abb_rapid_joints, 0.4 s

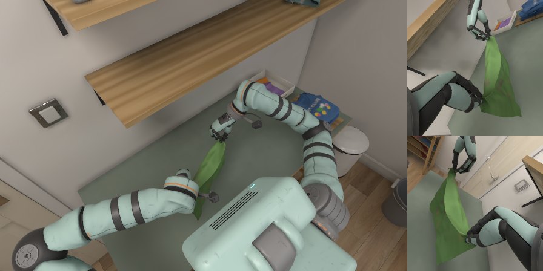R joints 52 67 -8 117 132 -108 28, 440 -227 1070, 0 0 -100, 47 88 0, 0, tips 12 30 105, 16 40 105, 4 41 105. L joints 110 44 -66 130 106 -103 118, 363 -27 1070, 0 1 -100, -89 46 0, 0, tips 12 -36 103, 17 -45 105, 3 -44 104. Torso joints 216. Base. Camera 63 92 1720, 52 -34 -78, -62 -78 -7
T_ROB_R: MoveAbsJ [52.4,67.3,-8.4,117.0,132.3,-108.0,27.6], vmax, fine, tool0;
T_ROB_R: g_MoveTo 0.0;
T_ROB_R: Set_thumb [11.6,30.2,105.4];
T_ROB_R: Set_index [16.4,39.7,104.5];
T_ROB_R: Set_middle [4.0,40.7,105.2];
T_ROB_L: MoveAbsJ [110.2,43.5,-66.2,130.0,106.4,-103.4,118.3], vmax, fine, tool0;
T_ROB_L: g_MoveTo 0.0;
T_ROB_L: Set_thumb [12.2,-36.2,102.9];
T_ROB_L: Set_index [17.3,-45.5,104.6];
T_ROB_L: Set_middle [3.4,-44.4,103.8];
Set_torso [216.1];
Set_base [0.0,0.0,0.0];

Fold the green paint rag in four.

T_ROB_R: MoveAbsJ [52.5,67.6,-8.3,116.6,133.2,-108.2,27.3], vmax, fine, tool0;
T_ROB_R: Set_thumb [14.3,47.4,99.5];
T_ROB_R: Set_index [16.5,30.8,100.4];
T_ROB_R: Set_middle [4.2,36.7,103.3];
T_ROB_L: MoveAbsJ [110.9,43.3,-66.3,130.0,107.0,-103.6,119.0], vmax, fine, tool0;
T_ROB_L: Set_thumb [13.5,-40.4,101.5];
T_ROB_L: Set_index [17.3,-41.1,103.0];
T_ROB_L: Set_middle [3.4,-44.2,103.8];
Set_base [0.0,0.2,0.0];
